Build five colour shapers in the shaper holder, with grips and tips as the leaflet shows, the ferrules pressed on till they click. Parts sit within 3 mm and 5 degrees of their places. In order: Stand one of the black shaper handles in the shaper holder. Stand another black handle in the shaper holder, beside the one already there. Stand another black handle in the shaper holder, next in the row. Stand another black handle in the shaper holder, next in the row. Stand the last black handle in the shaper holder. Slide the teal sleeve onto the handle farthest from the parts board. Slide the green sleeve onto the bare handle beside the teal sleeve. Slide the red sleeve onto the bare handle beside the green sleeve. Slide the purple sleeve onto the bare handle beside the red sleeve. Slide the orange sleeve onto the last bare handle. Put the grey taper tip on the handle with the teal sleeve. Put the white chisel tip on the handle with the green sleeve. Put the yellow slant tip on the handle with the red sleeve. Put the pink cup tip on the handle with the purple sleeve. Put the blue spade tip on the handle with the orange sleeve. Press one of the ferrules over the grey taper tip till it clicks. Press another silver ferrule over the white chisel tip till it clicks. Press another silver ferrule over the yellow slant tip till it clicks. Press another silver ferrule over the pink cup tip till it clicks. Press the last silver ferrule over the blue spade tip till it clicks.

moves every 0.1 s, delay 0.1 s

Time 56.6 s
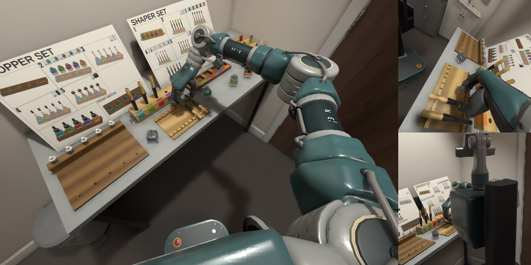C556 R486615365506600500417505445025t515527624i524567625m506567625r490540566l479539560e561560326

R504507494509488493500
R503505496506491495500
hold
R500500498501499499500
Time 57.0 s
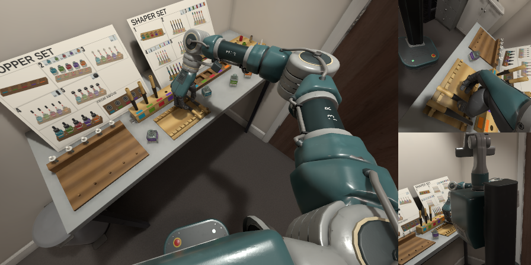C556 R489618364514598514429520433025t515527624i524567625m506567625r490540566l479539560e560558327

hold
hold
R499507500t500502500i500497500m500498500
R500514500i500499500m500499500
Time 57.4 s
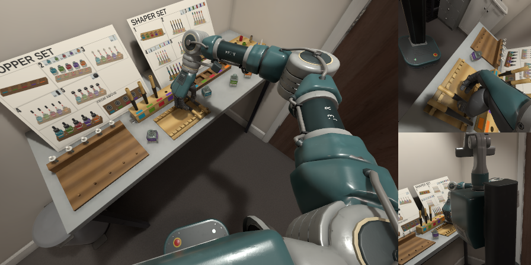C556 R489618364515598515430521432025t515527624i524567625m506567625r490540566l479539560e560558327

R500518500t501505499i499498499m500498499r500500497l500500498
R501516499t500499500i499500500m500501500r500499500l501500500
R500513499t500502500i500498500m500499500r500500499l500500499
R501509499t500503500i500498500m500498500r500501498l500500498
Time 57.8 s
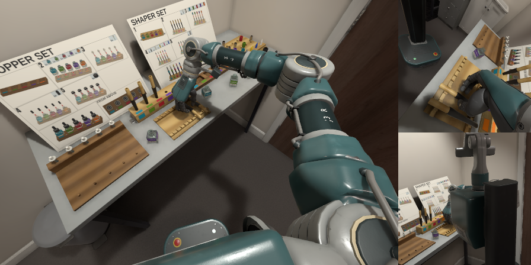C556 R489624364515598514429521432020t515530624i523564625m506565624r490540565l479539559e560561327

R500505499r500500497l500500497
Rt500499500i500501500m500501500r500500502l501500501
Rt500502500i500499500m500499500r500500501l501500501
R499499499t500498501m500499501r500500503l500500502
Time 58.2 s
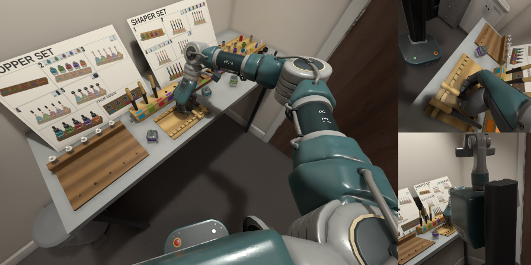C556 R489627364515598514429521432017t515531624i523563625m506564625r490540564l479539557e559562327

Ri500496501m500496501
Rt500498500m500496500r500500501l500500501
Ri500495500m500495500
Ri500493500m500495500
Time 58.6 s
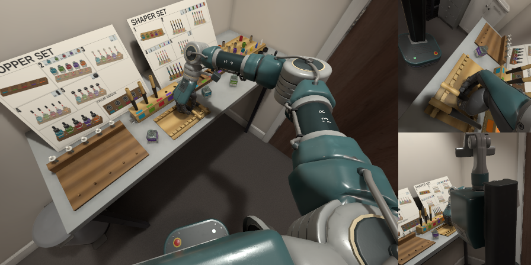C556 R489627364515598514429521432016t515529625i523560626m506561625r490540566l478539559e559562327

Ri500495499m500495500
Ri500499499m500494500
Rt500503500i500496499m500499500
Rt501508499i499495499m500499499r500500498l500500499
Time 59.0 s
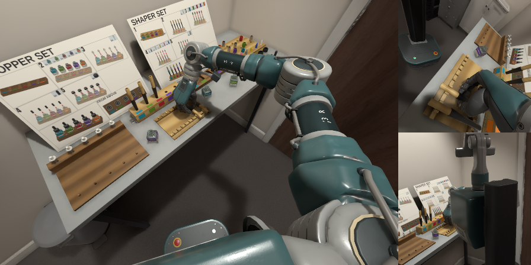C556 R489626364515598514429521432014t515527624i524556626m506556626r490540566l479539559e559562327

Rm500498498r500500497l501500497
Rt501508498i499494498m500496498r500500497
Rr500500497l501500497
Rr500500497
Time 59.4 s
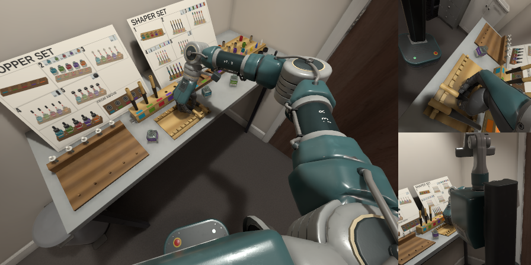C556 R489626364515598514429521432012t515529625i524556626m506556626r490540563l479539557e559562327

Rl500501498
hold
Rr500501498l500501499
R500495499
R499487498499501500500
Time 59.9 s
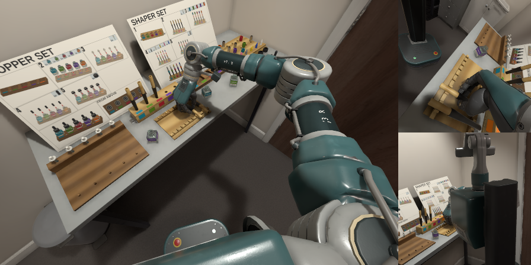C556 R489626364515598514429521432012t515529624i524556626m506556626r490540560l479540554e559562327

R499483499497504501500
R498486499494509504500
R499491501492513506500
R499492501491515508500
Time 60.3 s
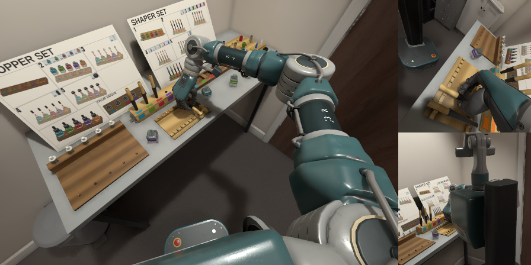C556 R489621364514599509425516436012t515529624i524555626m506555626r490541559l479541554e560561327

R499492501490515509500
R499492501490515509500
R498492502490515509500
R498492502490515509500
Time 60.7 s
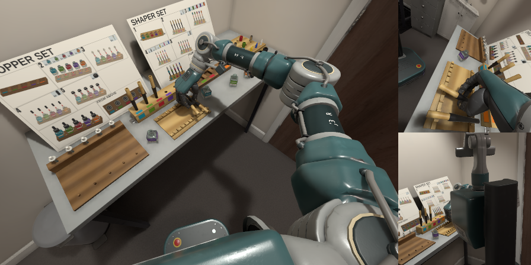C556 R488618365502600494412499452012t515529624i524555626m506555626r490541559l479541554e564564325

R498492503490515510500
R497492502490515510500
R497492502490515510500
R497492502490514509500
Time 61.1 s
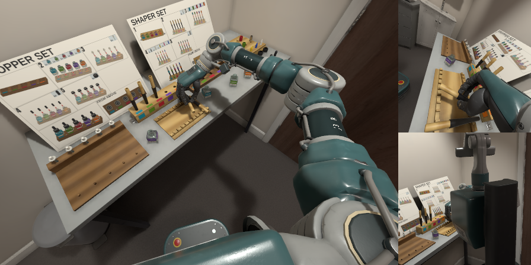C556 R487615366486597481406482473012t515529624i524555626m506555626r490541559l479541554e568567323

R497493503490514509500
R496493503490515510500
R496493502490515510500
R497493502490515509500
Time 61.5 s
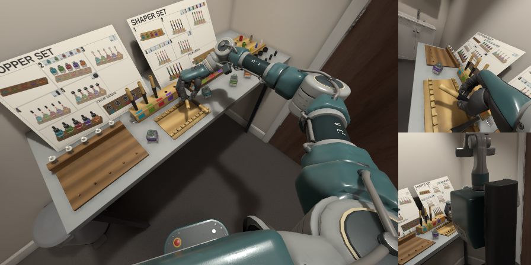C556 R485612367469591472406467496012t515528624i524555626m506555626r490541559l479541554e572571321

R496493502490515509500
R495494503490515509500
R495494503490515509500
R495493503490515509500
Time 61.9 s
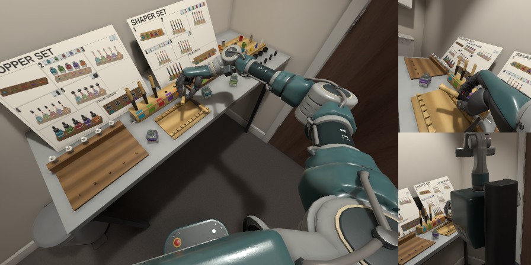C556 R483609368452581468413456521012t515528624i524555626m506555626r490541559l479541554e577574317

R495493503490516509500
R495494503490516508500
R494494503490515508500
R493494502489515508500
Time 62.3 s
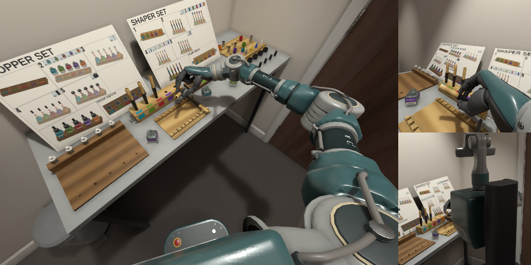C556 R481606370435570469425451545012t515528624i524555626m506555626r490541559l479541554e582577314

R493493503489515507500
R493493503489516507500
R493493504489516507500
R493495503489516507500
